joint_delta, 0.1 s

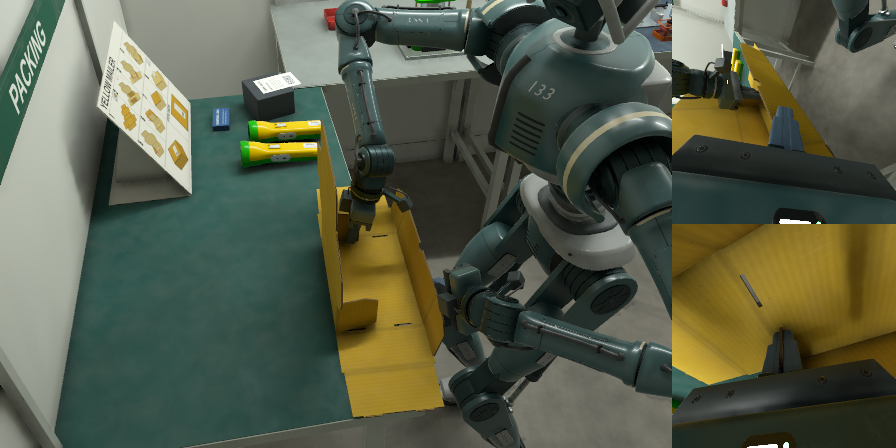R joints 93 21 -125 111 65 -61 112, 399 -82 817, 22 -4 -98, 23 97 1, 2. L joints -16 70 -23 131 103 -33 24, 277 137 876, 18 -85 -50, -11 48 -87, 0. Torso joints 403. Base. Camera 604 864 1737, -13 -73 -67, -98 18 -1

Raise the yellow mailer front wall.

R481494492482498511498498 L693422413483359340666501 T499 B500500500
